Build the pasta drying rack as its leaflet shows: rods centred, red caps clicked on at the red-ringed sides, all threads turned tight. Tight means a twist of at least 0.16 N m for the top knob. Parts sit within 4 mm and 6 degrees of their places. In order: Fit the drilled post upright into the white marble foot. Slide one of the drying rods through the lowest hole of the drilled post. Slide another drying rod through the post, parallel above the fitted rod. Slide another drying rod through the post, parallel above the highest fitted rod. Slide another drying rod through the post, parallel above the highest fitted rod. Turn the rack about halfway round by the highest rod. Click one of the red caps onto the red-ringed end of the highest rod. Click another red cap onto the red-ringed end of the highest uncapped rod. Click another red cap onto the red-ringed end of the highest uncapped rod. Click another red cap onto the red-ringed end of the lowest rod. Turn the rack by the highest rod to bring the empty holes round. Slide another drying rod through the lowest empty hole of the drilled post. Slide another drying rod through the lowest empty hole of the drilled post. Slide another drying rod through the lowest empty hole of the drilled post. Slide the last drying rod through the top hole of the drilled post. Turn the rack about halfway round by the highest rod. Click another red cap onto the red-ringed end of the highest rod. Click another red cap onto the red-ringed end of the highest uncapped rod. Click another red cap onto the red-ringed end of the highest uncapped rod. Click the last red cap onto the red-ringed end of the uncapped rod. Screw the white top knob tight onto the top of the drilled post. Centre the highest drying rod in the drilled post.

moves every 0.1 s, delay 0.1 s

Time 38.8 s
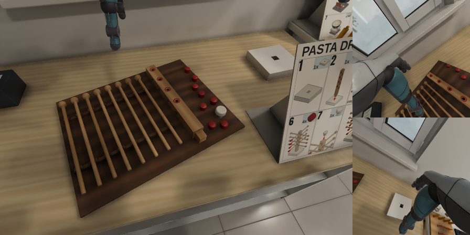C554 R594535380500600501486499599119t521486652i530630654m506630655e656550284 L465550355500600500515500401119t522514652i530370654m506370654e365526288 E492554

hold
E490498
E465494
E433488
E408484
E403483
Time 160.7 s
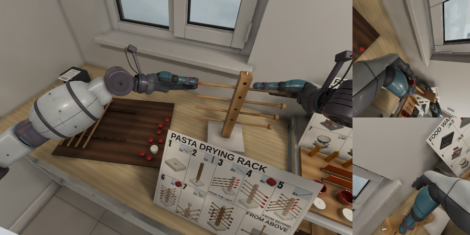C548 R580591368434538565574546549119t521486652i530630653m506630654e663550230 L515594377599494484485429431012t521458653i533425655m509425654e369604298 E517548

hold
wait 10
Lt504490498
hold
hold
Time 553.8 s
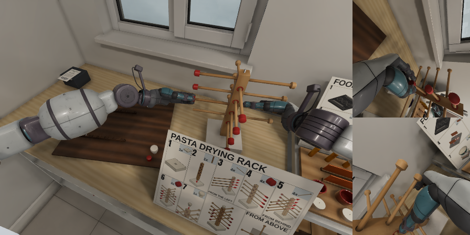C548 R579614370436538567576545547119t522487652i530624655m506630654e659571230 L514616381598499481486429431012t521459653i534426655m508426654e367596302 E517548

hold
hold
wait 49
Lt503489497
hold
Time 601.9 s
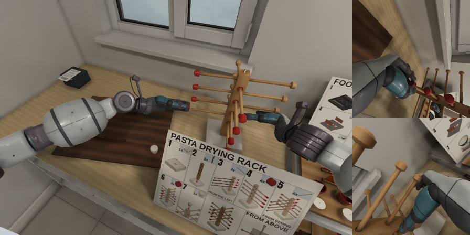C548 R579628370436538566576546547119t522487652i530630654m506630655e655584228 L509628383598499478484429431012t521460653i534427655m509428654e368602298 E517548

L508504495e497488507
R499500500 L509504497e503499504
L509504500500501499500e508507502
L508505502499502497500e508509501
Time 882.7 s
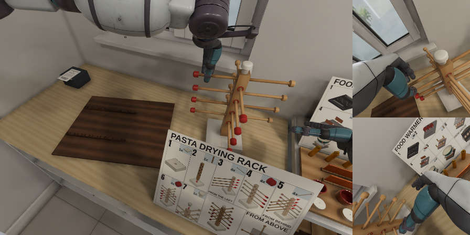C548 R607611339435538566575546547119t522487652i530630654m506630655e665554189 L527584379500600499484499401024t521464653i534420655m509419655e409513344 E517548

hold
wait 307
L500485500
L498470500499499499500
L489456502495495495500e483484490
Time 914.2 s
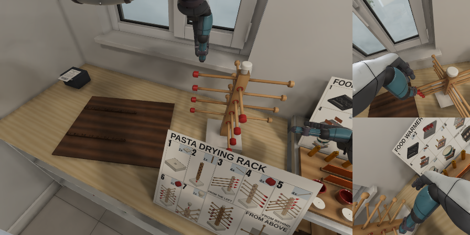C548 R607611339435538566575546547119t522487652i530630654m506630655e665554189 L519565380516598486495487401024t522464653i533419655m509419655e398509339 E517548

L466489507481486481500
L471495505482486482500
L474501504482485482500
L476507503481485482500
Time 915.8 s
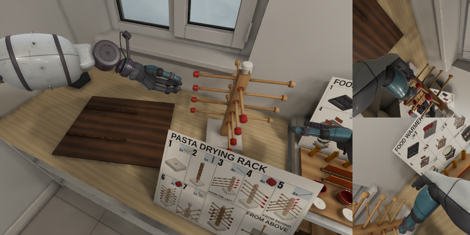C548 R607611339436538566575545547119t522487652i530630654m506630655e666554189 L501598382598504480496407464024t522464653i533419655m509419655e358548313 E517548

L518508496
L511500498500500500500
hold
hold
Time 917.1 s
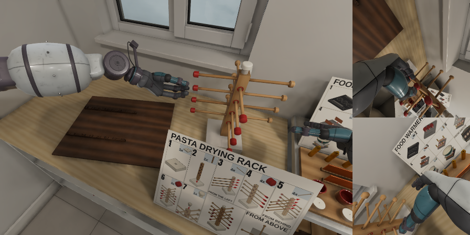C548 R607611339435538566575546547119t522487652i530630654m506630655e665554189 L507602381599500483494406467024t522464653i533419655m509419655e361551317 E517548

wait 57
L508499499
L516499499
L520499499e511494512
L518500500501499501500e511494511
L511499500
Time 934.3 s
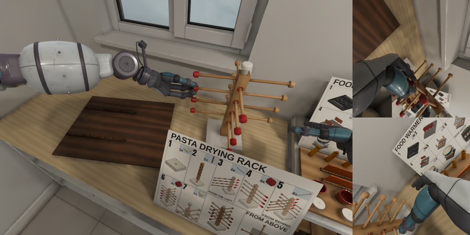C548 R607611339435538566575546547119t522487652i530630654m506630655e665554189 L515602381599501483495406466013t522459653i534425655m509425655e366550321 E517548

hold
hold
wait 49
Lt501494499
hold
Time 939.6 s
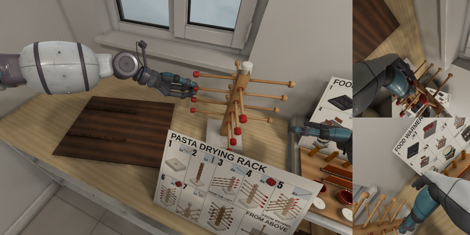C548 R607611339435538566575546547119t522487652i530630654m506630655e665554189 L515602381599501483495406466014t521460654i533426654m509425655e366550321 E517548

hold
hold
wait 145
L498500500
L497500500500499500500
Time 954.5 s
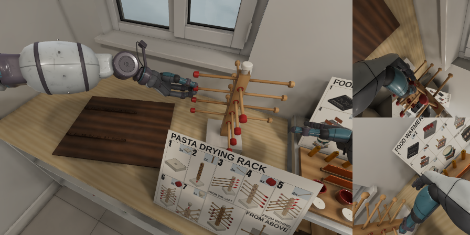C548 R607611339435538566575546547119t522487652i530630654m506630655e665554189 L515602381599501483495406466013t522459654i533425654m509425655e366550321 E517548

hold
L499500499t499496499i500501500
Lt500499500m500501500
L500500500t500501500i500499500m500499500
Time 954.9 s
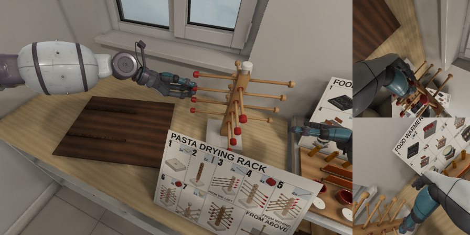C548 R607611339435538566575545547119t522487652i530630654m506630655e665554189 L514602381599501484495406466013t521459654i533425654m509425655e365550321 E517548

hold
Lt500501500i500499500m500499500
Lt500501500i500498500m500499500
Lt500503500i500497500m500497500
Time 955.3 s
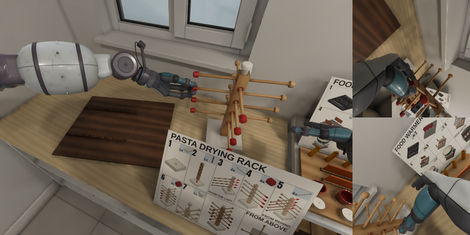C548 R607611339435538566575546547119t522487652i530630654m506630655e665554189 L514602381599501484495406466016t521461654i533424654m509424655e365550320 E517548

Lt500505500i500495500m500495500
Lt500503499
Li500499500m500498499
hold
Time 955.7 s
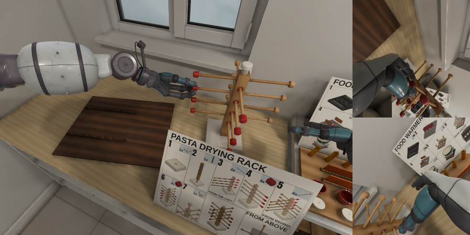C548 R607611339435538566575546547119t522487652i530630654m506630655e665554189 L514602381599501484495406466024t521465654i534420654m509420655e365550321 E517548

hold
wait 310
L488500502
L475500504
L465500504
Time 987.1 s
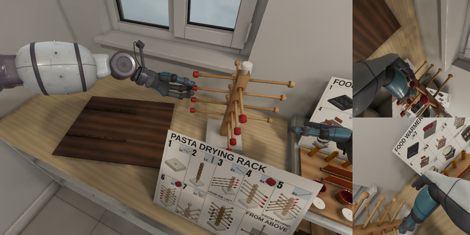C548 R607611339435538566575546547119t522487652i530630654m506630655e665554189 L511602381599501484495406466024t521465653i533420654m509419654e364550320 E517548

L464500500
L463500492
L464500484
L470500482
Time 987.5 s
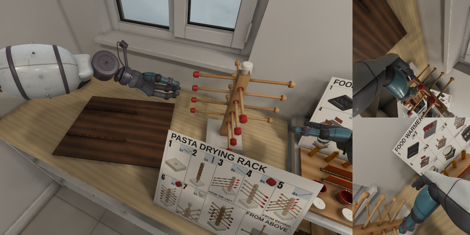C548 R607611339435538566575546547119t522487652i530630654m506630655e666554189 L497602380599501484495406466024t521465653i533420654m509419654e356551311 E517548

L478500484e485494481
L489500491
L496500497
hold
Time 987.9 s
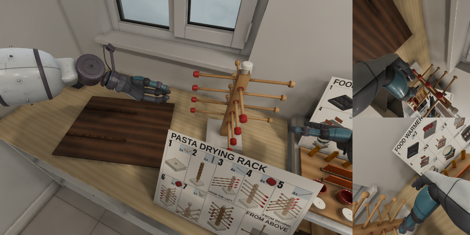C548 R607611339435538566575545547119t522487652i530630654m506630655e666554189 L489601375599500485495406466024t521465653i533420654m509419654e349548303 E517548

hold
hold
hold
hold
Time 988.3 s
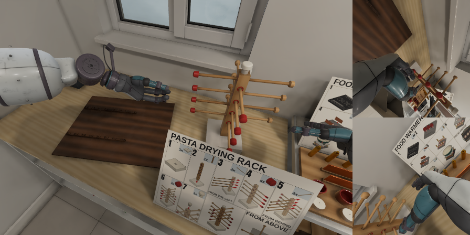C548 R607611339435538566575546547119t522487652i530630654m506630655e665554189 L489601375599501484495406466024t521465653i533420654m509419654e349548302 E517548

hold
hold
hold
hold
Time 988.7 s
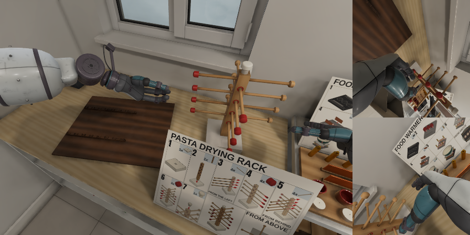C548 R607611339435538566575546547119t522487652i530630654m506630655e665554189 L489601375599501484495406466024t521465653i533420654m509419654e349548302 E517548

hold
hold
hold
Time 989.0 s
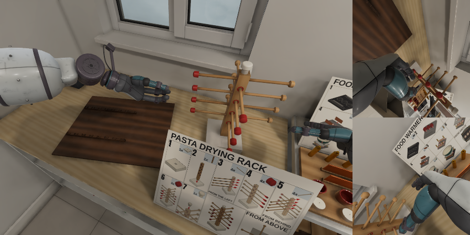C548 R607611339435538566575546547119t522487652i530630654m506630655e665554189 L489601375599501484495406466024t521465653i533420654m509419654e349548302 E517548

hold
hold
hold
hold
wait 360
done
